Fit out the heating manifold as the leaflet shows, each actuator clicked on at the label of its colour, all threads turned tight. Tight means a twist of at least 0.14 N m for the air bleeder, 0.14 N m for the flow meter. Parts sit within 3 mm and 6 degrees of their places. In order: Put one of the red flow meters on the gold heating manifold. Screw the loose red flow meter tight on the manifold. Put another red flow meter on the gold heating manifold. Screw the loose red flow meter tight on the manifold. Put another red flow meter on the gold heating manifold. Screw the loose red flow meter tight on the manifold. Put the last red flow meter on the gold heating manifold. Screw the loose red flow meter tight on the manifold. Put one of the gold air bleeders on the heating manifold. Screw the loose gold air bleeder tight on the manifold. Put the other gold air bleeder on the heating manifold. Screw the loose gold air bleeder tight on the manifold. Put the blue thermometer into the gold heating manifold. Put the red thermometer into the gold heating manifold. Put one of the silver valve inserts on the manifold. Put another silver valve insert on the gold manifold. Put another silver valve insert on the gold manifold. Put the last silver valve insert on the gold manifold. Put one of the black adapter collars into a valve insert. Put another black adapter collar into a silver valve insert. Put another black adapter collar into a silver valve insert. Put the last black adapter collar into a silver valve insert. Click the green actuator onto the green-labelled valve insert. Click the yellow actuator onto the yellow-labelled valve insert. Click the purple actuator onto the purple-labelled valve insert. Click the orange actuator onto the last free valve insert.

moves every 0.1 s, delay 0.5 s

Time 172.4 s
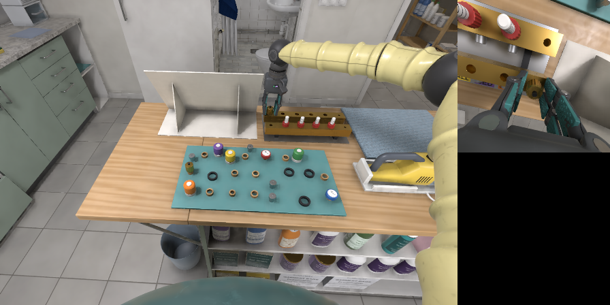C546 R546635447497600499401497490035e617555350

R499500500501451501500
R499500500501450501500e501505500
R499499500502450500500
R499500500502450500500e502505499
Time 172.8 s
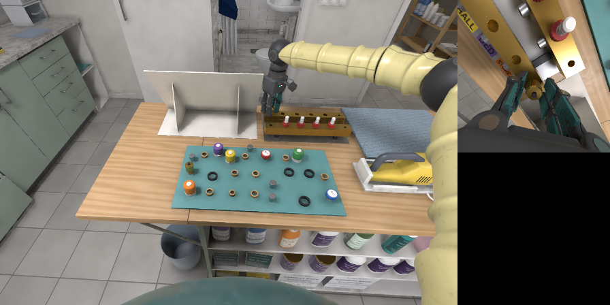C546 R546635446497600500435498424035e618558350

R499499500502450500500e502507500
R500500500501450500500
R500500500501450500500e501506500
R499500500501451501500
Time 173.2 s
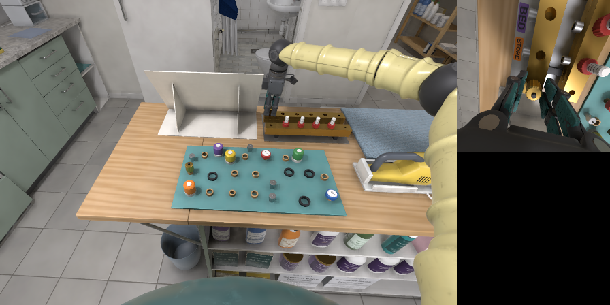C546 R546635446497600499506499400035e619560350

R499500499501459501500e502504499
R499499499501472500465
R499500499501487500500
R499500500500498500500
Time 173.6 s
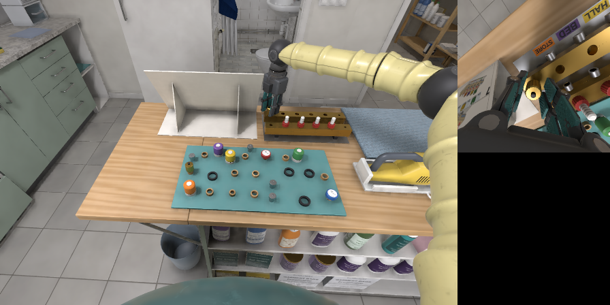C546 R546635447497600499574502432035e619563350

R500500500500515500500e500502501
R500500500499536500500
R500500500499548500500e499495500
R500500500499551500500e500498500
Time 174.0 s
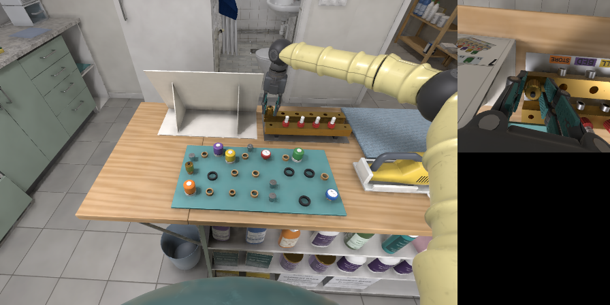C546 R546635446497600499598503479026e619563350

R500500500498550500500
R500500500498549500500e498496501
R500500500498550499500
R500500500498550499500e497495501
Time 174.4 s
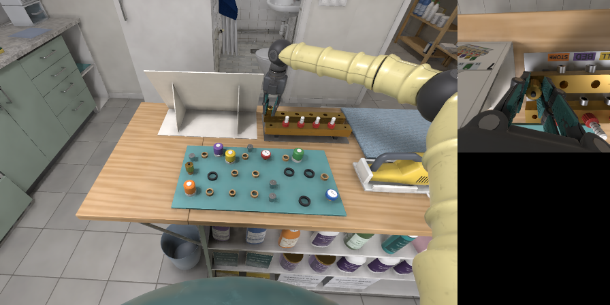C546 R546635446497600500585502447025e619563350

R500500500497550500500
R500500500497550500500e497494500
R500500500497550500500
R500500500497550500500e497497501
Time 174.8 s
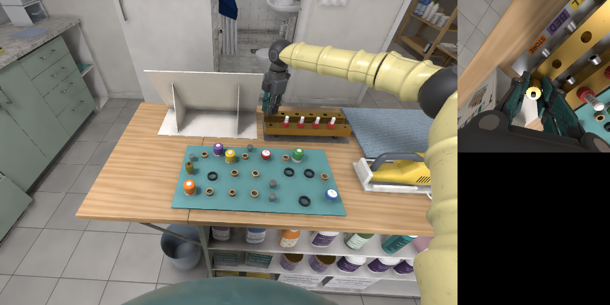C546 R546635446497600500524501403025e619561350

R500500500497550500500
R500500500498549501500e499496500
R500500500498547501500
R500500500498543501500e498495500
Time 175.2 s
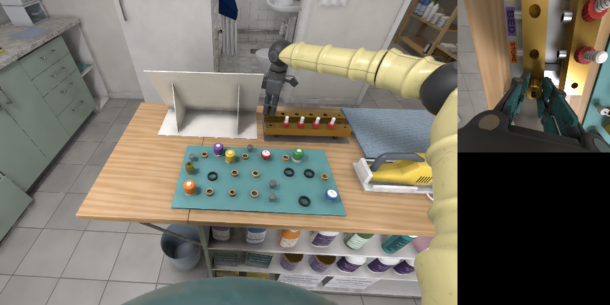C546 R546635446497600501450499413025e618557350

R500499500498537501500
R500499500498525501500
R500499500499511501500
hold
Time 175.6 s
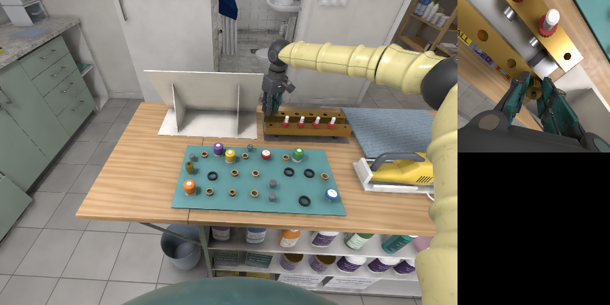C546 R546636446498600501405498470025e617555350

hold
R500499500500501500510
hold
hold
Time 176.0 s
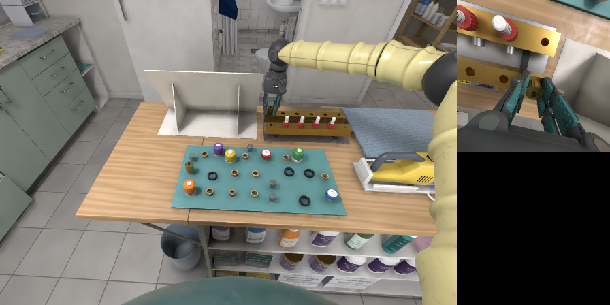C546 R546635446497600499401497515025e616553351

hold
hold
hold
R499488500e503500498
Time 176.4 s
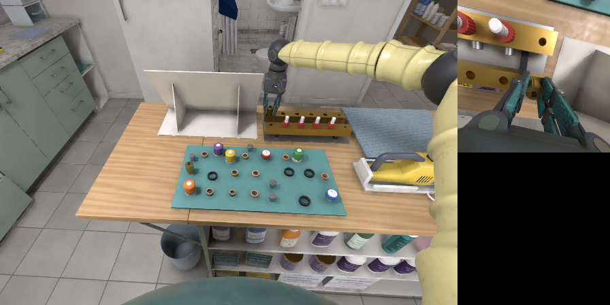C546 R546635446498600499401498516036e616553350

R499475500e503492496
R500465499e501484496
R501460497500500500500e503482494
R505466489e511484490
R509477479e520487485
